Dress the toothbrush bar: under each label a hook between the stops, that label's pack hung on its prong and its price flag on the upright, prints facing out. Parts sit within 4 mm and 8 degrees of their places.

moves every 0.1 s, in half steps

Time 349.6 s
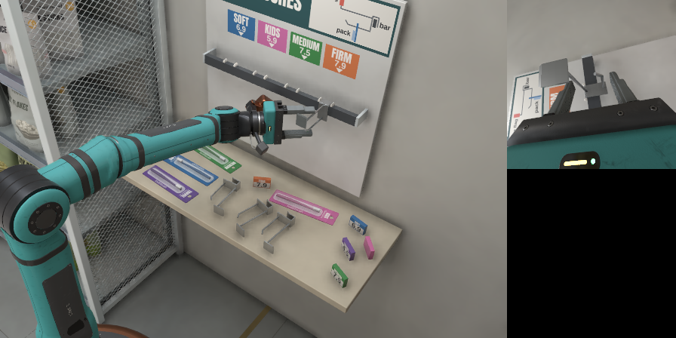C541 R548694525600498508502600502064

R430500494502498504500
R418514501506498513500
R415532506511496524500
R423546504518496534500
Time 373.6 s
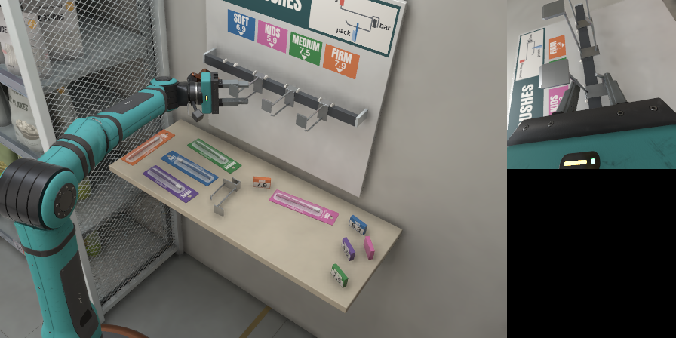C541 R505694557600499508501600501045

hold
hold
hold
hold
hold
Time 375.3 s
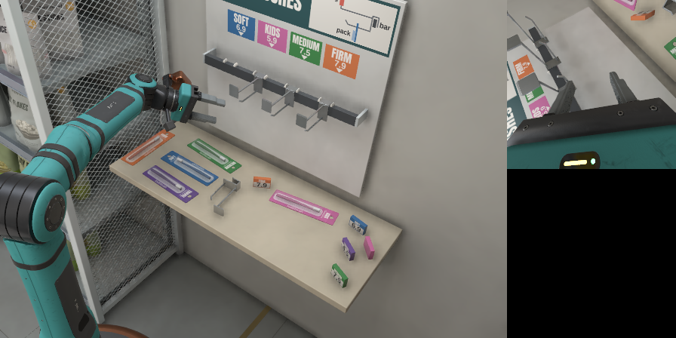C541 R485711555592537515461590518064

R495562461524498550500
R496562459524498550500
R497560457526500551500
R500560457527500549500
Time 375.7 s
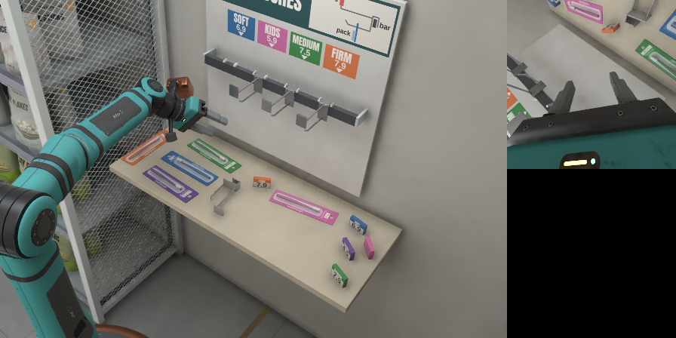C541 R485721549579558521438574528064

R500560457527502549500
R500562457528502548500
R497564457528504548500
R497564457529504546500
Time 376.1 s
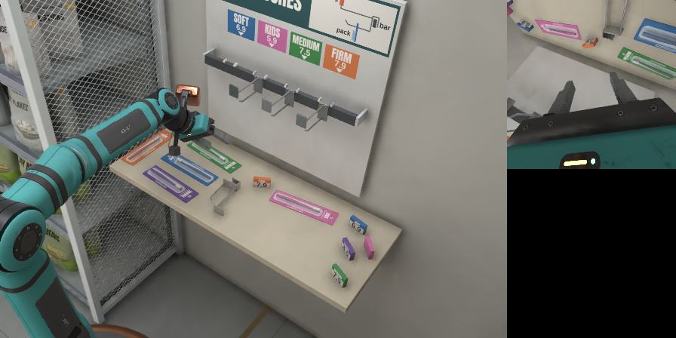C541 R485731543562572530423551538064

R496568459529506546500
R498570460531506547500
R497576462532508545500
R497580465532510543500
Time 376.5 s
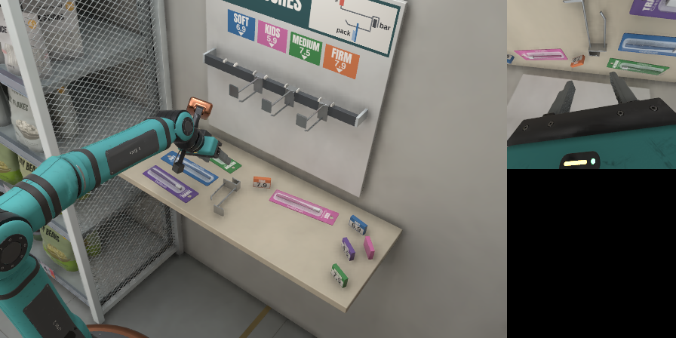C541 R485743537544580540415524546064

R496588471531510540500
R497594476527510535500
R497592486519508525500
R502582494513506516500
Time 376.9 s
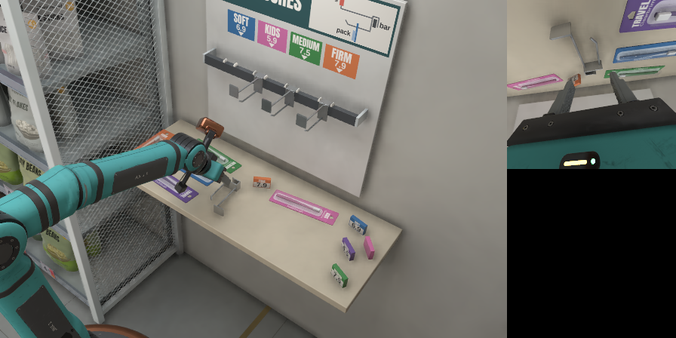C541 R485757534532581549415502552064

R502564501
R502546504
R501526503500500500500
R500512500
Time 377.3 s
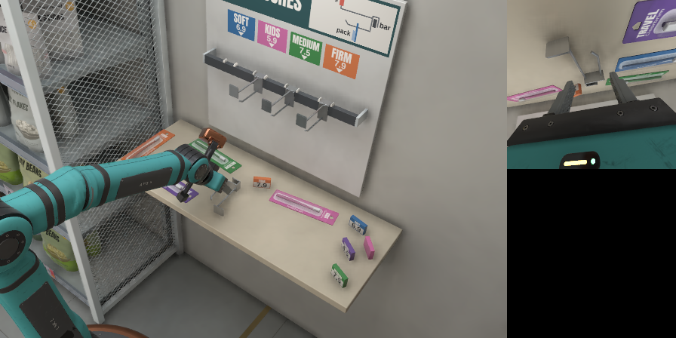C541 R485765534531581550415499553064

hold
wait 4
R499498502
hold
hold
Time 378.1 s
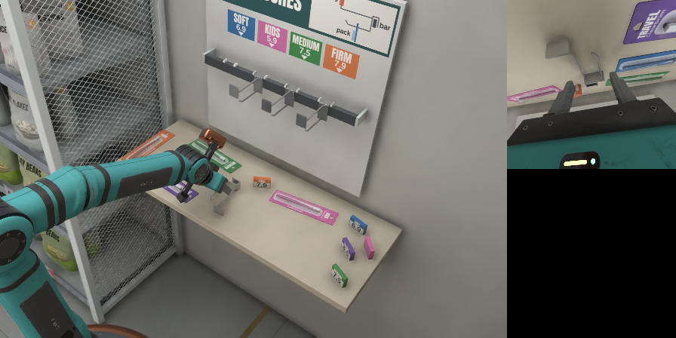C541 R485765534531581550415500553064

hold
hold
R500512500
R503528502
R505544503
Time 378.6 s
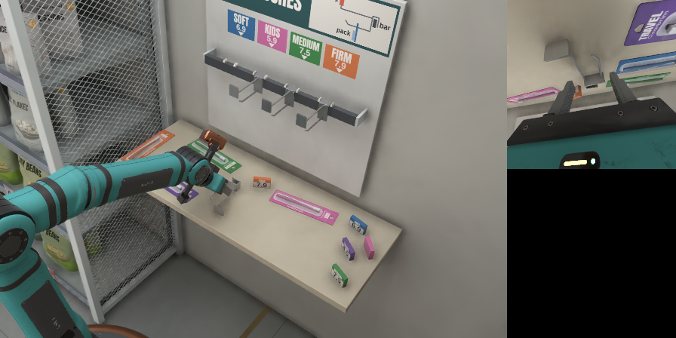C541 R486767535531581550415500553064

R507552504
R504548505
R502540504
R501524503
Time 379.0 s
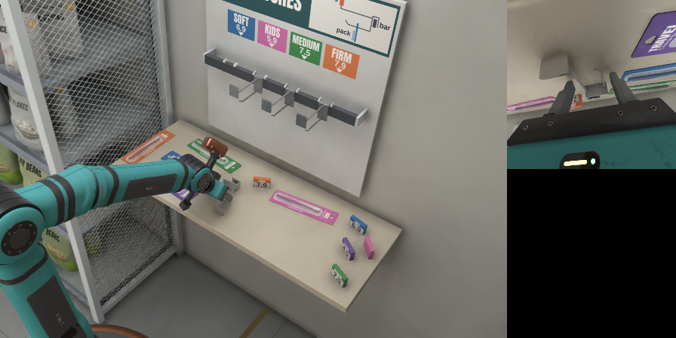C541 R486774536531581550415499553064

hold
hold
R499498497498500499474
hold
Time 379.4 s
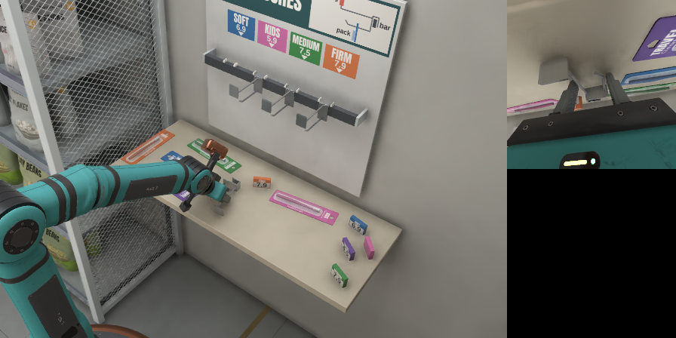C541 R486776536531581550415500553045

hold
R500498500
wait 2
R498498499500500500490
R498496499
R498484499
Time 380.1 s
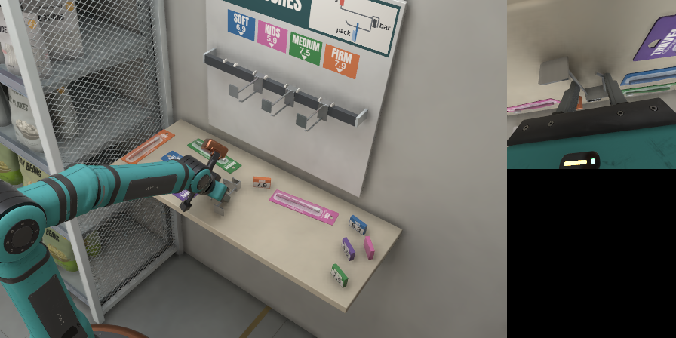C541 R487776536531581550415500553045

R498468499
R499444497
R498422499499498497500
R499400502494496491500
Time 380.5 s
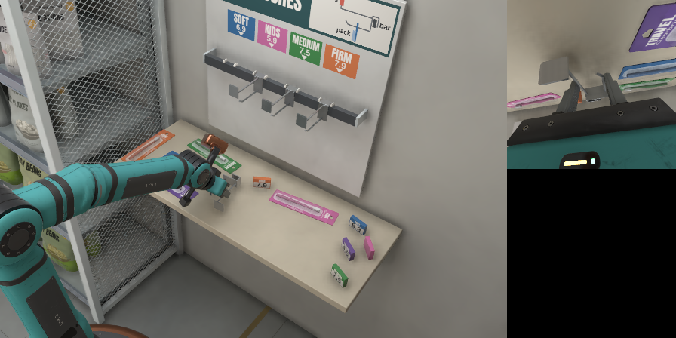C541 R487770536531581549415500553045

R497386505487494484500
R496380509478492476500
R497378512473492468500
R496380514469492463500
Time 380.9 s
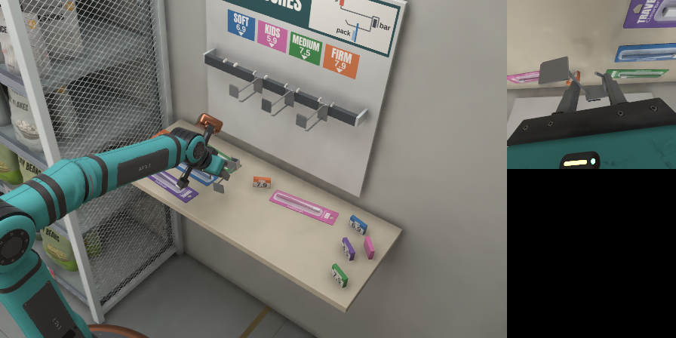C541 R486753537538582543414514549045

R493386517469494460500
R491392518468494457500
R489398519469496456500
R488402521469496456500
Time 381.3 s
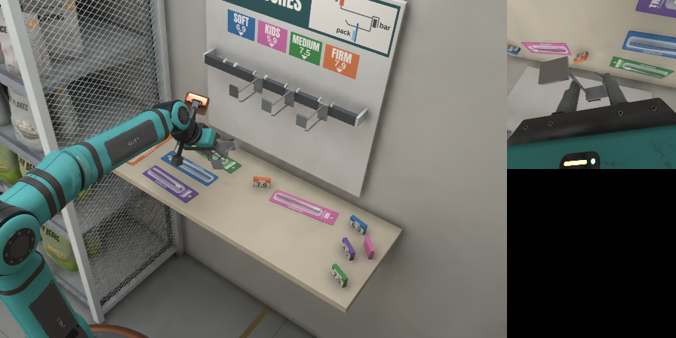C541 R485736540554578531418540541045

R487404523471498457500
R486408524472500455500
R484410523472500455500
R483412525473502453500
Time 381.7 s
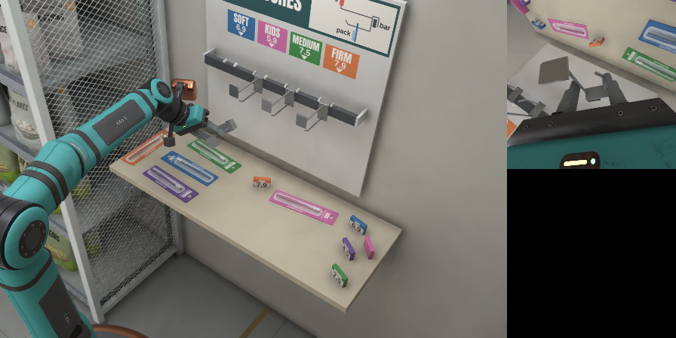C541 R483723544571568520430563533045

R481412526473502453500
R480412527473502453500
R480414527474502452500
R480414530476504453500
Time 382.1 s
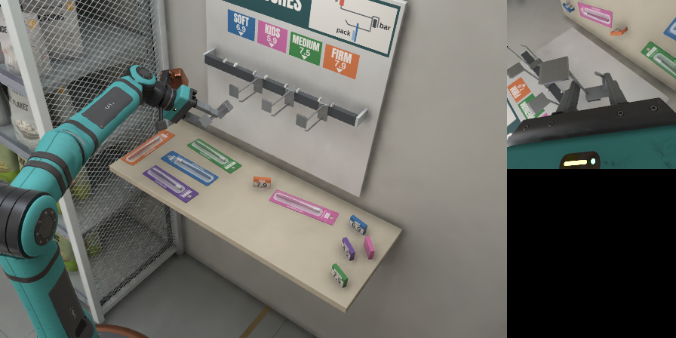C541 R480710548585551511448582523045

R480414530476504453500
R481416536476504453500
R482418538476504453500
R486418543477506451500
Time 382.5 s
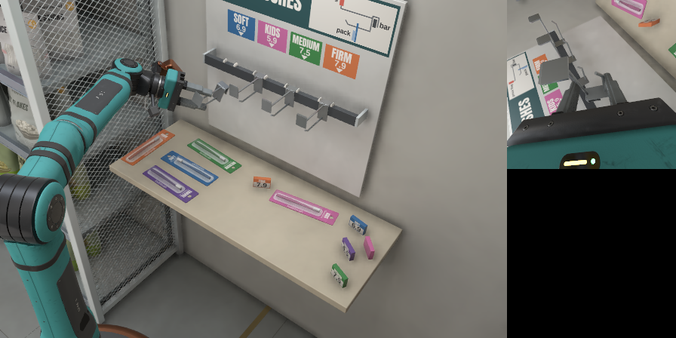C541 R477697553596529505471595513045

R488420550479506452500
R502428562481506456500
R513438571484504463500
R527456571488504475500
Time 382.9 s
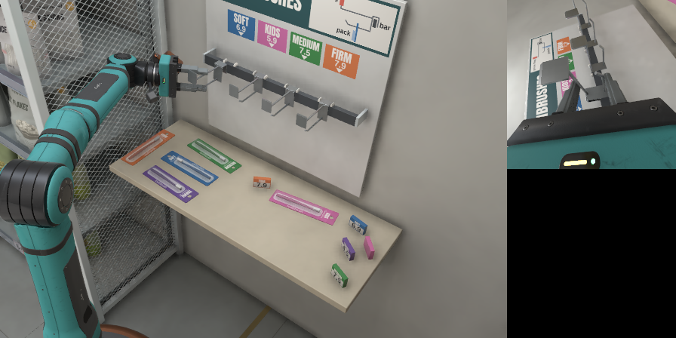C541 R477686562600507500493600503045

R534474564494502484500
R531486547
R525494531499500497500
R515496517
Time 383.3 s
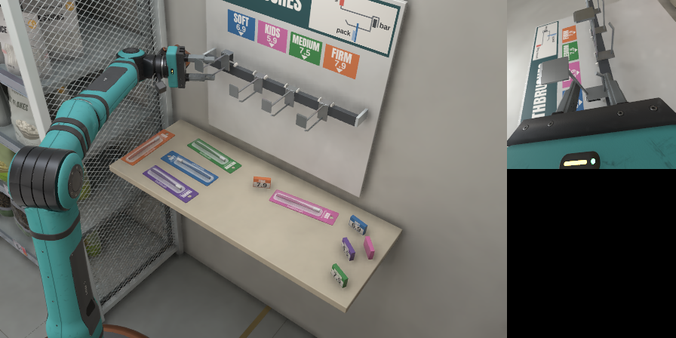C541 R481683571600500498500600500045

R508498506
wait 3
R499496497
hold
hold
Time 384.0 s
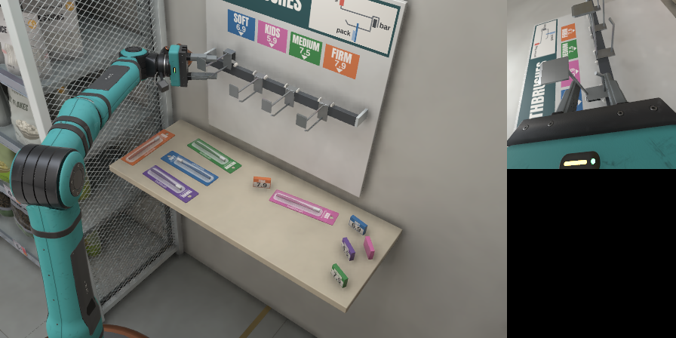C541 R483683573600500499500600500045

R499496494
hold
hold
R503504499
R505514503
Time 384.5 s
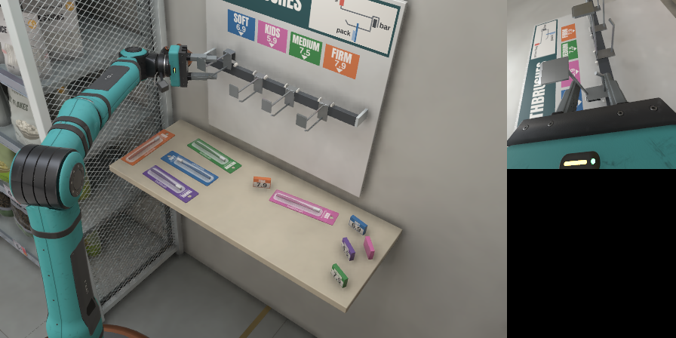C541 R483684572600500499500600500045

R507526504
R503534502
R501538498
R499540497
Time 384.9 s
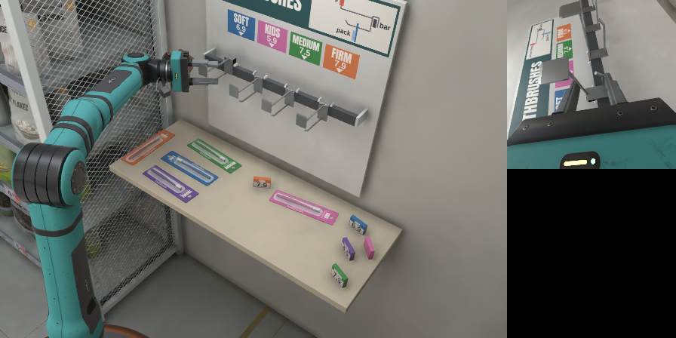C541 R483689573600500499500600500045

R499536497504498498500
R499528497505498496500
hold
hold
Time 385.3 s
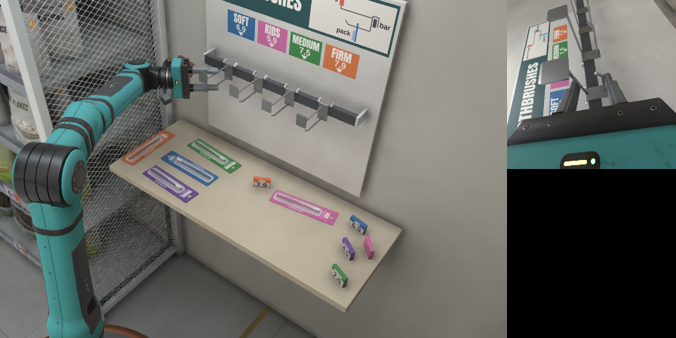C541 R483694574600499499501600502045

R499500497503500499500
hold
hold
R499496497500500500519
hold
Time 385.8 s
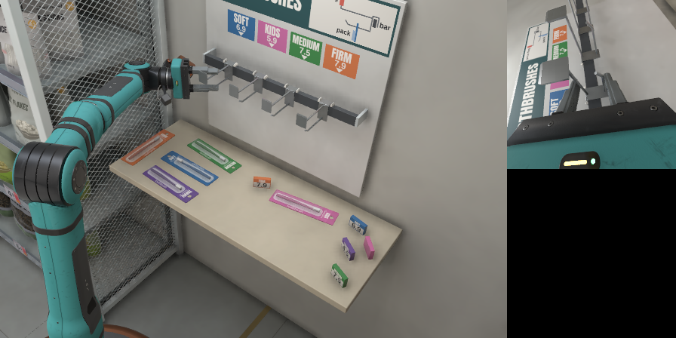C541 R483694574600499499501600502047

hold
hold
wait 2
R483498496
R466500497
